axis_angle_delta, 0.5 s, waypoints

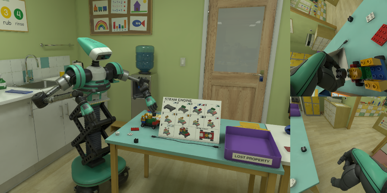R 457 -309 153, 17 38 -91, 90 -43 -1, 27, tips 15 18 124, 15 76 125, 6 44 74, -10 40 66, -22 39 59. L 568 168 116, 32 31 -89, -70 72 0, 14, tips 15 -27 124, 15 -67 125, 6 -45 63, -10 -43 56, -22 -42 51. Base. Camera 1620 -1143 655, -64 73 -23, 75 66 1

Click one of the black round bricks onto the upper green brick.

right gripper: 2.7; thumb: 0.0 0.0 0.0; index: 0.0 -0.1 0.0; middle: 0.0 0.0 0.0; ring: 0.0 0.0 0.0; little: 0.1 0.0 0.0
left position: -0.1 0.0 -2.0; rotation: -0.21 -0.77 -0.60 0.3; gripper: 0.1; thumb: 0.2 -2.6 -0.9; index: 0.5 2.5 -0.9; middle: 0.0 0.0 0.0; ring: 0.0 0.0 0.0; little: 0.0 0.0 0.0
base: 0.0 0.0 0.0
